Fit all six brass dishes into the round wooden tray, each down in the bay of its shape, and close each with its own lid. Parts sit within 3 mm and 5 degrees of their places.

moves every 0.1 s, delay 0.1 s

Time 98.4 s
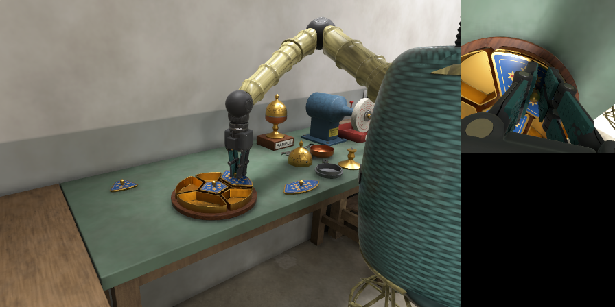C520 R505608504500600501584501446013e579497574

R499505500
R499504499
hold
hold
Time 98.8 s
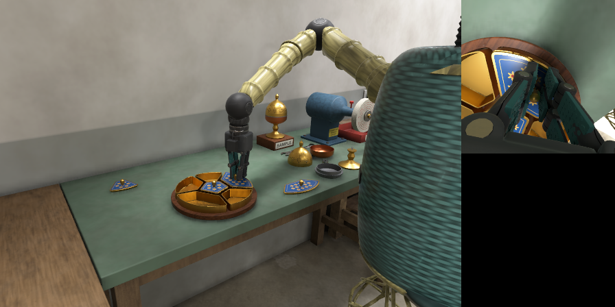C520 R505609504500600501584501446013e579497575

hold
R499502500500500500514
R499502500500499500505
hold
R498501500500500500500
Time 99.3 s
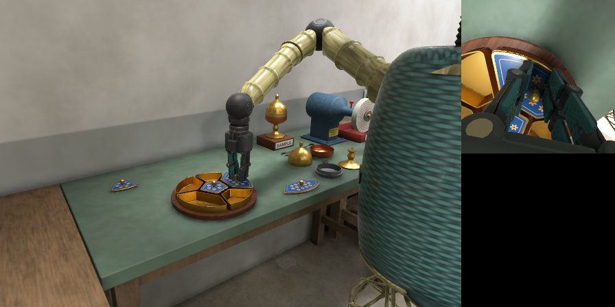C520 R505609504500600501585501447020e579498575

hold
hold
R499497500500500500526
R499490499
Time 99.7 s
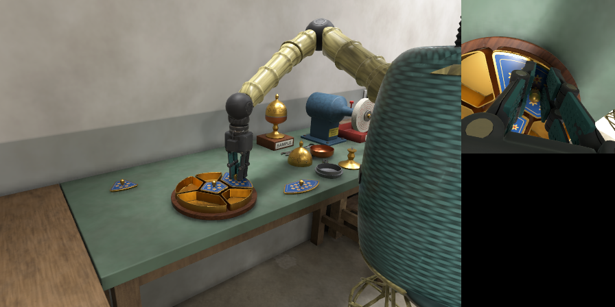C520 R505609504499600501584501446018e579498575

R493482499500504500500
R482475500500509500500
R468474500500516499500
R454480501500524499500
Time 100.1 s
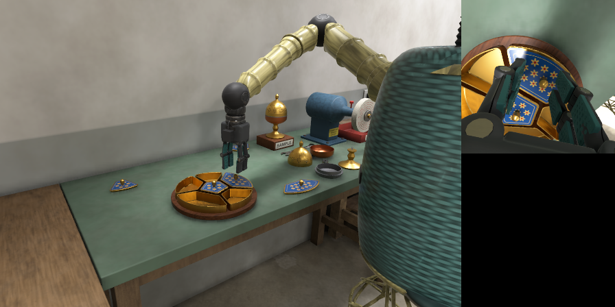C520 R500600504499600500579501438044e580494573

R445487501500528500500
R442492502500530500500
R442496502500530500500
R442498502500530501500
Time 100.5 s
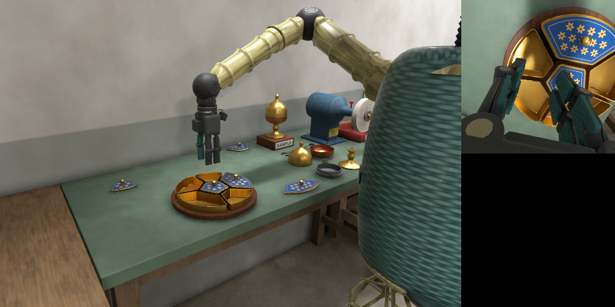C520 R477594504501600500546500411044e566488564

R441500502500531501500
R441501503500531501500
R441503503500531501500
R442505503500530501500
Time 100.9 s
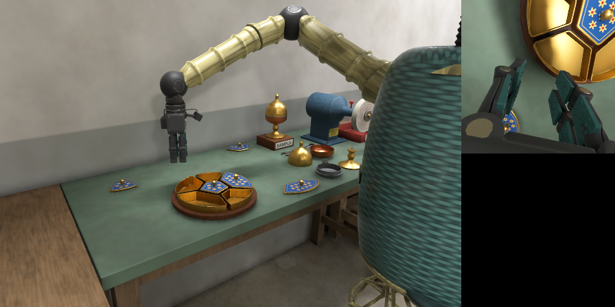C520 R452593505501600500501500400044e549488553

R442507502500530501500
R441509502501531501500
R442512503501530501500
R443515503501530501500
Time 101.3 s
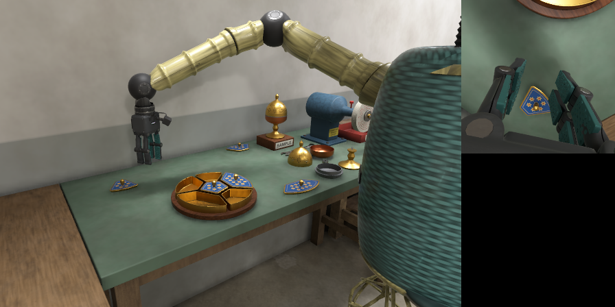C520 R427595506501600500456500410044e532494539

R448519503501527501500
R459523502501521501500
R473523502500514501500
R488518503500507502500
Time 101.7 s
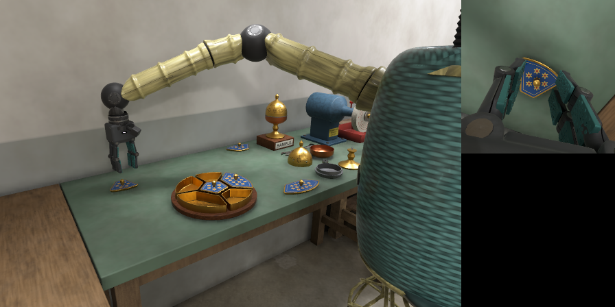C520 R406603506501600500427501432044e517505526

R499511505500503502500
R504502506
hold
hold
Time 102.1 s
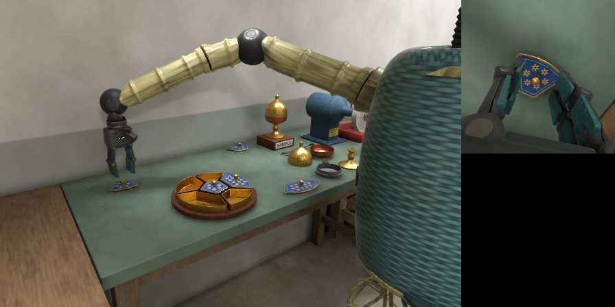C520 R405606508499600499424499435044e516508527

hold
hold
hold
R495505497
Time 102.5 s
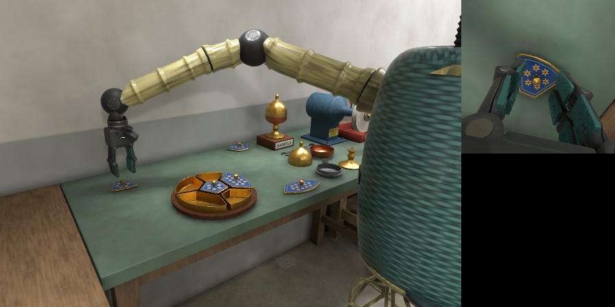C520 R405606507499600499424499435044e514509525

R495505497
R497504498
hold
hold
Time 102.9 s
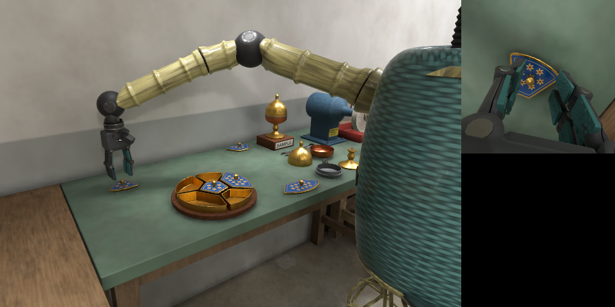C520 R403608505500600500424500435044e514510524

hold
R501501501500500500500
R499505499500500500484
R501511501501500499500
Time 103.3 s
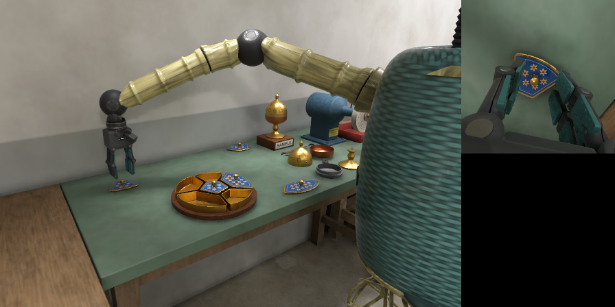C520 R405607507499600499424499435044e515509526

R503518503
R502523501
R500523501
R500517501
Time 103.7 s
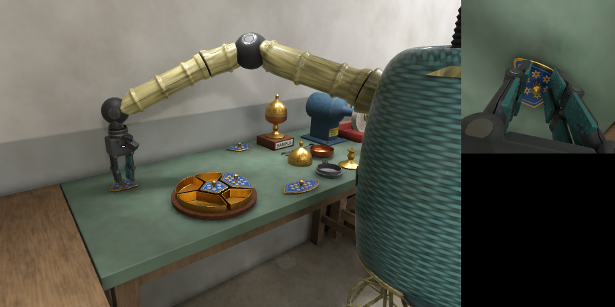C520 R405615507500600500424501435028e514511526

R501509502
hold
hold
R499502498500500500471
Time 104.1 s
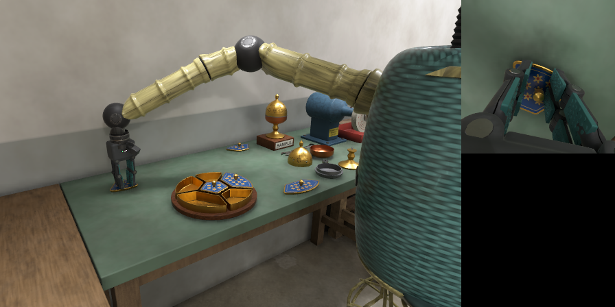C520 R406618508500600500424500435028e514513527

hold
hold
hold
hold
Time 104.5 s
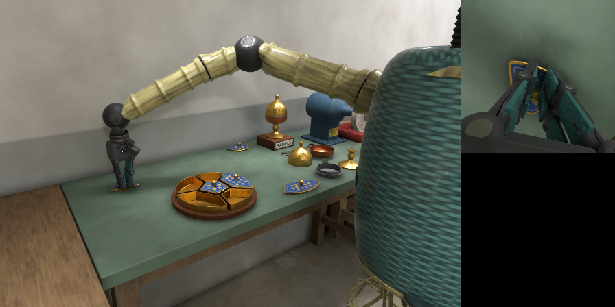C520 R406618508500600500424500435013e514513527

R499503499
hold
hold
hold
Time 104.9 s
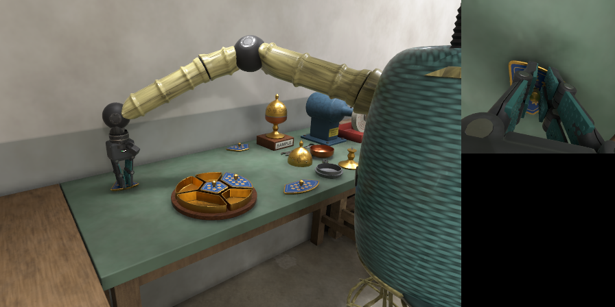C520 R406618508500600500424500435013e514513527

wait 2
R500502500
R502502501
R503501501
R502501501
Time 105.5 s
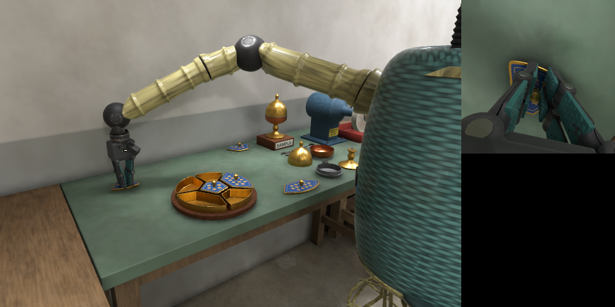C520 R406618508500600500424500435013e515513528

R501502500
hold
hold
hold
R502494501
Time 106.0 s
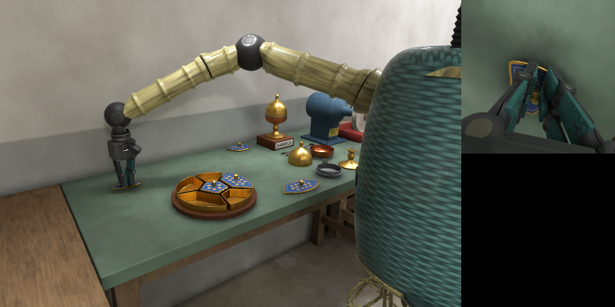C520 R407617509500600500424500435013e515512528

R506485503500498500500
R512475503500491500500
R518471502500482500500
R525474501500471500500
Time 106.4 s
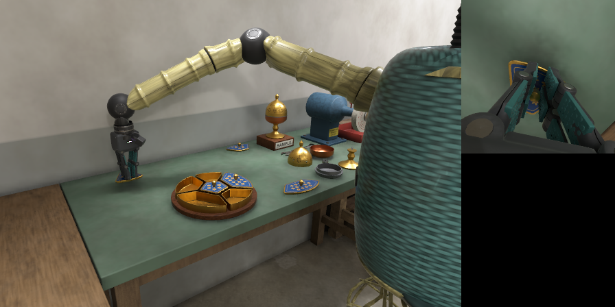C520 R411609510500600500431500428013e519508531

R532481501500463499500
R535486502500459499500
R536489502500458499500
R537493501500458499500
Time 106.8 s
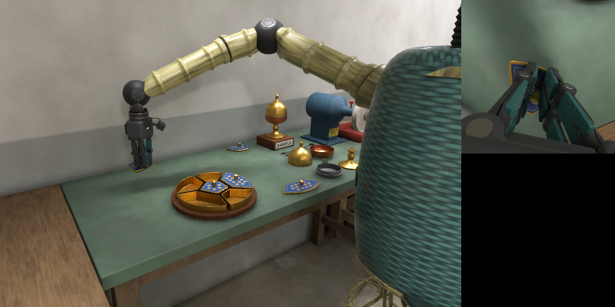C520 R425599511499600500480500402013e531500542

R536493501500459499500
R535494502500458499500e529495524
R535496501500458499500e529497523
R534499500501458499500
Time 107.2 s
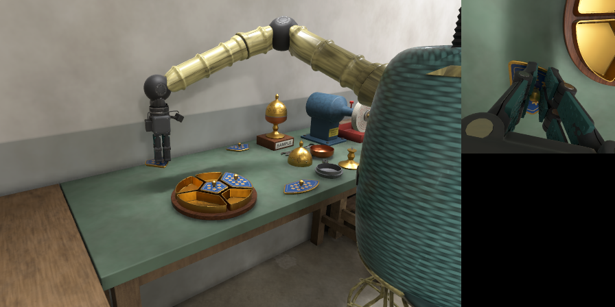C520 R442596512499600500542500409013e543498553

R533501500501458499500
R531502499501458498500
R530503498501459498500
R532505498500459498500
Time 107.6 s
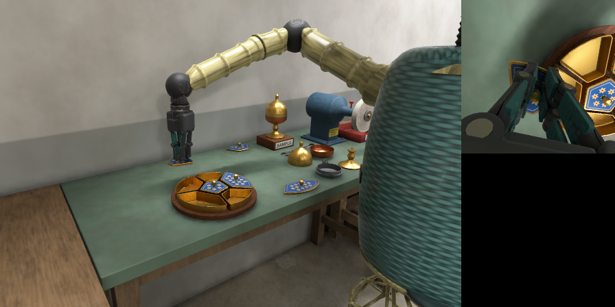C520 R458595513499600501588501452013e554499562

R535505501500458499500
R534508503500460499500
R532512503500464499500
R524517501500471499500
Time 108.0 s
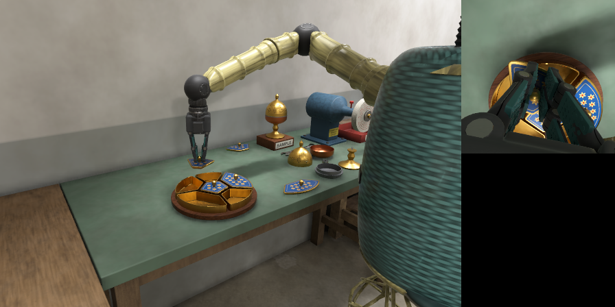C520 R473597514499600500599501512013e565502570

R516519499500478499500
R508516499500487499500
R503512501
R500507500500499500500
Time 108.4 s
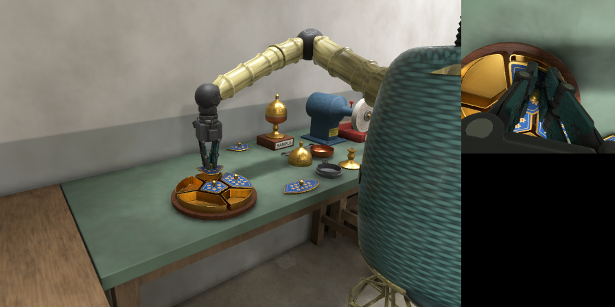C520 R480604514500600500592500539013e570506575

R499504499
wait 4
R498501500
R498500500
R498500500
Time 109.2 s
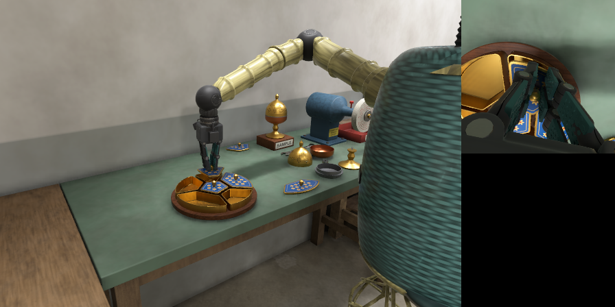C520 R480605514500600500592500539013e570507575

hold
hold
R495501499500500499500
R493502498499501499500
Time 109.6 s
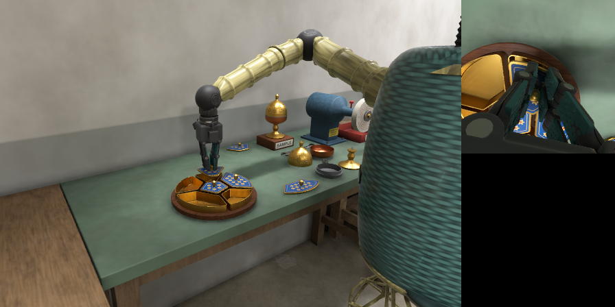C520 R480605514500600500592500539013e570507575

R494505498
R497508499500500500500
R499508500
R499507500
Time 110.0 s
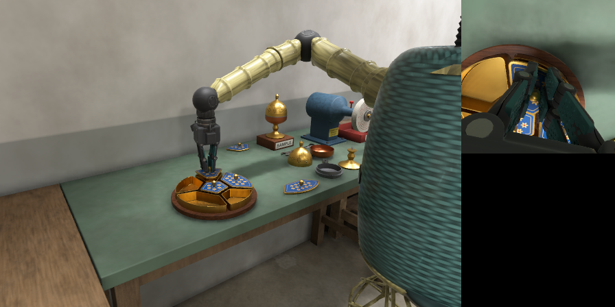C520 R478607513500600500592500539013e568508574

R498506499
R498506499
R499505500
R499504500
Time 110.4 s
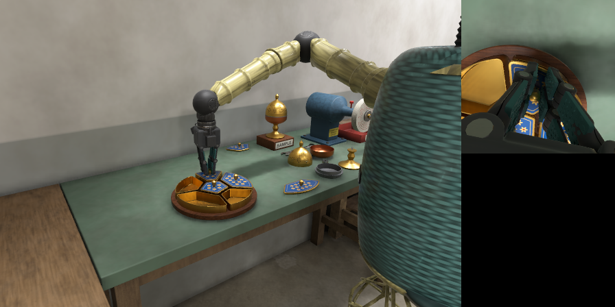C520 R478609513500600500592500539013e567509574

hold
hold
hold
R499502500500500500515
R499502500500500500505
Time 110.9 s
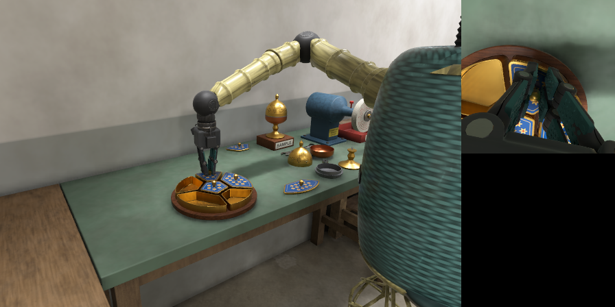C520 R478609513500600500592500539013e567509574

hold
R498501499
hold
hold
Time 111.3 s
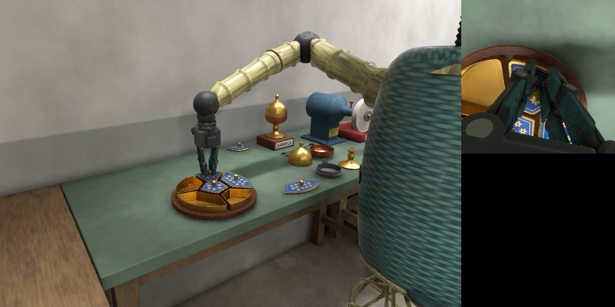C520 R478609513500600500592500539018e567509574

R499499500500500499509
R499494500
R501485498
R504475495
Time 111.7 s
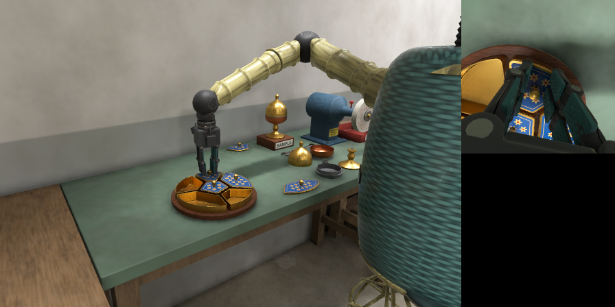C520 R478608513501600500592499539027e567508574

R511470490
R520471484e531489509
R524476480e530492509
R521482481
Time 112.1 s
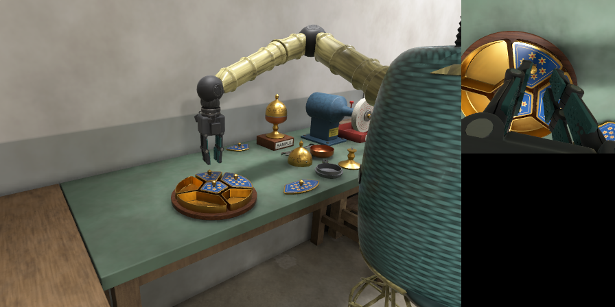C520 R484595509500600499592500539027e573503574

R516489485
R510494491
R504498495
hold
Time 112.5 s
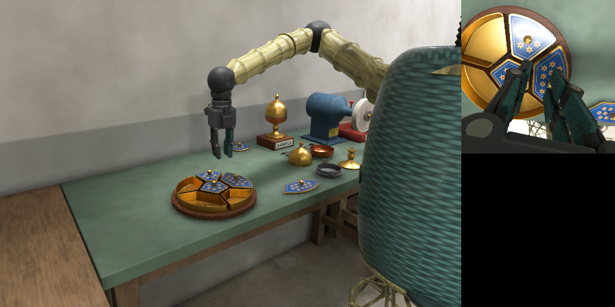C520 R492589503500600500592500539027e577499575

hold
hold
R499502500 B500500498
B500500492
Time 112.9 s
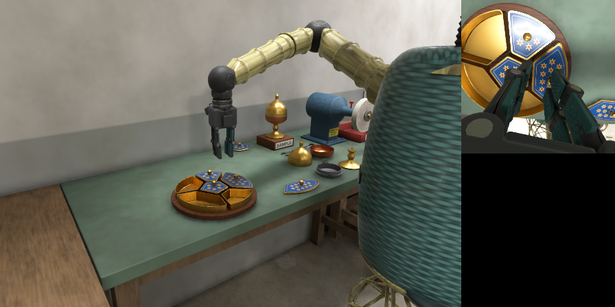C520 R492589502501600499592500539027e576499574

B500500484
B500500476
B500500468
R499501501 B500500460
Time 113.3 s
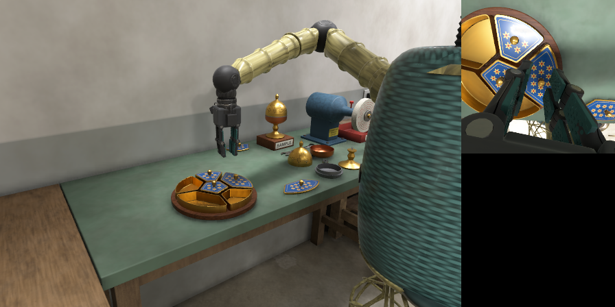C520 R497589508501600499594499535027e584499576

B500500452
R500501500 B500500446
B500500440
B500500435
